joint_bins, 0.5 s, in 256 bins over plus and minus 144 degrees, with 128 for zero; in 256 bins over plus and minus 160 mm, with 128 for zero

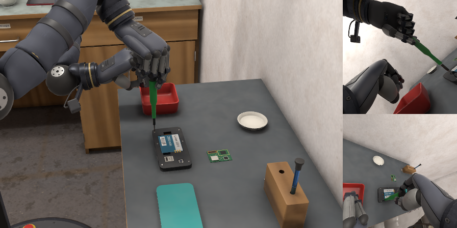R joints 12 8 -54 114 -26 -106 65, 410 -50 1020, 2 -9 -100, 93 -37 5, 2, tips 15 35 124, 16 59 125, 6 45 63, -10 43 56, -22 42 50. L joints 15 18 -90 84 -79 -97 104, 404 64 962, 84 25 -49, -51 3 -86, 0, tips 21 -44 80, 18 -48 125, 6 -43 74, -10 -40 67, -22 -39 60. Torso joints 920. Base. Camera 509 -868 1489, -6 83 -56, 100 7 -1

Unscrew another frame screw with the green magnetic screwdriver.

130 138 126 134 140 140 117 0 128 128 128 128 128 128 128 128 128 128 128 128 128 128 128 128 128 128 128 128 128 128 0 128 128 128 128 128 128 128 128 128 128 128 128 128 128 128 128 128 128 128
